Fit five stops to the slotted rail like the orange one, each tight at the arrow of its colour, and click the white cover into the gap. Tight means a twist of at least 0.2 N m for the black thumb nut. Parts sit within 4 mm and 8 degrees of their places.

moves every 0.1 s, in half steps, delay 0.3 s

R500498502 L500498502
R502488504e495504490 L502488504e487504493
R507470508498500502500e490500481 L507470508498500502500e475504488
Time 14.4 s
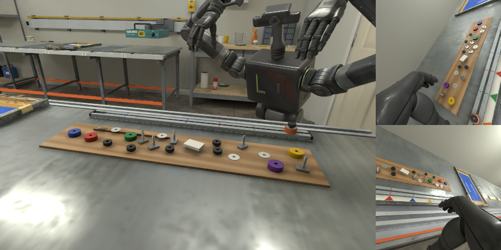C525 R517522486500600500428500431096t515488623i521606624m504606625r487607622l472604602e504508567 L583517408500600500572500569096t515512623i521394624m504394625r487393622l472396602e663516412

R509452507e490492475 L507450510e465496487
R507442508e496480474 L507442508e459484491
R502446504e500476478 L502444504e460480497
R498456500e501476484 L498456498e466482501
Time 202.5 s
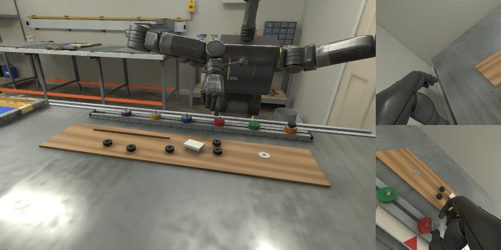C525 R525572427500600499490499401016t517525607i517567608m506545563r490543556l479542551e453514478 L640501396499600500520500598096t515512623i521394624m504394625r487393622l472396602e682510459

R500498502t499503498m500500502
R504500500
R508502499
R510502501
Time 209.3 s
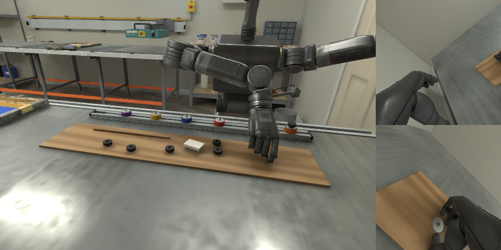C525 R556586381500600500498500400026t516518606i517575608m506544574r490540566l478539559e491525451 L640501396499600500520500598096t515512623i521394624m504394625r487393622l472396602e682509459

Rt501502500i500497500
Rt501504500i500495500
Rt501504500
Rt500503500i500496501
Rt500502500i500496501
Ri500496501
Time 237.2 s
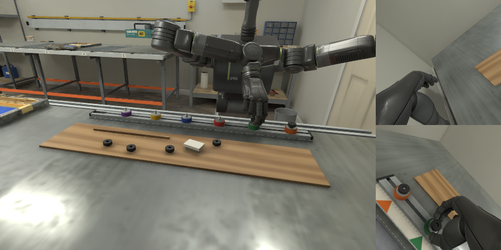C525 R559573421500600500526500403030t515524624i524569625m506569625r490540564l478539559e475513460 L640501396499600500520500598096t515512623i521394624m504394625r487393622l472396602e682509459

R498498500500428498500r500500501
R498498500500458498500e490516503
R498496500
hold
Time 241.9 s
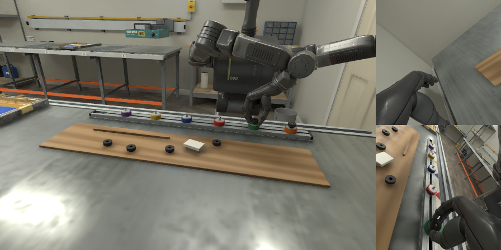C525 R558573421500600500419500558022t515528624i524565626m506564625r489543556l478542551e520511452 L640501396499600500520500598096t515512623i521394624m504394625r487393622l472396602e682509459

R498496502500392500500t500498500r500500503l500500503e458504497
R498498504498390500500r500499504l500499504
R500498502498392500500i499500500r501497505l501498506e446486506
R500496502498392500500r501498505l501499503e441466517
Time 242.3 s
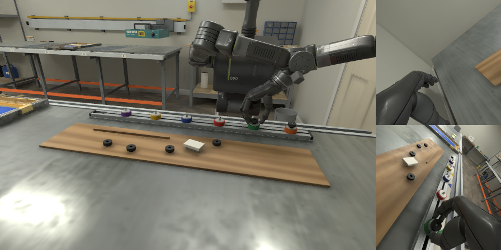C525 R558573421500600500400500507029t515524624i524569626m506568625r489543556l478542551e513511451 L640502396499600500520500598096t515512623i521394624m504394625r487393622l472396602e682509459

R498496502500392500500r500500504
R498496504500390500500r500501503l500500502
R498500504500390500500r500500502
R498498502500392500500r500500502
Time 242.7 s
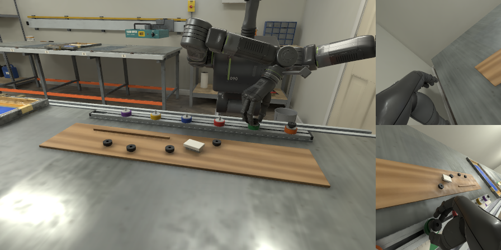C525 R558573420500600499424500435030t515524624i524570626m506569625r490540562l478540557e501506454 L640501396499600500520500598096t515512623i521394624m504394625r487393622l472396602e682509459

R498498502500392500500
R498498502500392500500r500500501l501500501
R496498502500396498500
R496498500500400498500l501499501
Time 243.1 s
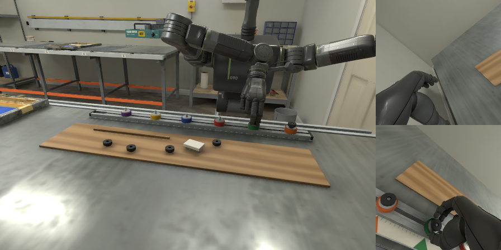C525 R558573421500600500491500400030t515524624i523570626m506569625r490541565l478540558e481507459 L640502396500600500520500598096t515512623i521394624m504394625r487393622l472396602e682509459

R498498498500410498500
R498498500500420498500
R498498500502448498500
R498496500500478498500
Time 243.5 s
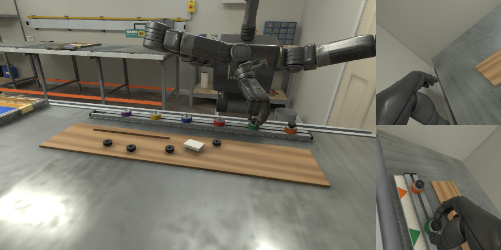C525 R558573421499600499559500420030t515524624i523570626m506569625r490541566l479539559e468514464 L640501396499600500520500598096t515512623i521394624m504394625r487393622l472396602e682509459

hold
hold
hold
R498500502500504500500t500505500i500494500m500496500
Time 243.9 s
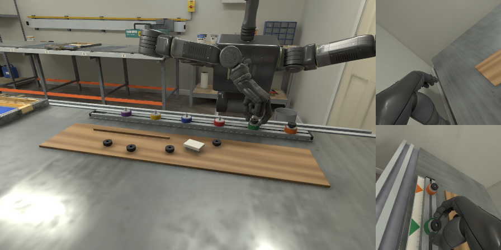C525 R558573421500600499581500441030t515524624i523570626m506569625r490541566l479539560e466517465 L640502396499600500520500598096t515512623i521394624m504394625r487393622l472396602e682509459

R498500502500508500500
R498498502500510500500t500505500i500494500m500496500
R498498502500510500500t500505500i500494500m500496500
R498498502500514500500t500499500i500499500m500496501
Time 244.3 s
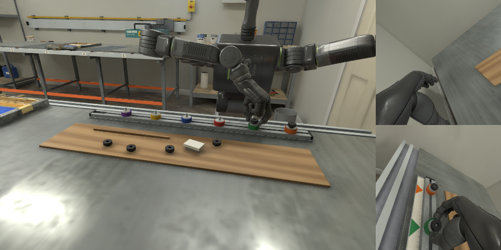C525 R558573421500600499579500439023t515527624i523565626m506566625r490541566l479539560e466517465 L640501396499600500520500598096t515512623i521394624m504394625r487393622l472396602e682509459

R498498502500522500500m500495500
R498500502500546500500t500507498i499495498m500499499e517492491
R500500502500572500500t501513497i499493498m500498498r500500497l500500498
R500498502500590500500t502514497i499493498m500497498
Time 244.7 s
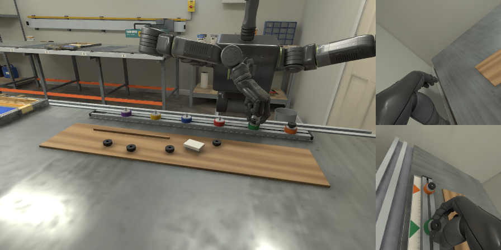C525 R558573421500600500572500431022t515526625i524564626m506563626r490541566l479539560e466515465 L640501396499600500520500598096t515512623i521394624m504394625r487393622l472396602e682509459

R500496502500600500500t503514497m500495498r500500497l501500497
R500498502500608500500t504515496i499492498m500494497r500500497l501501497
R500498500498610500500
R500498502500610500500r500500497l500500498
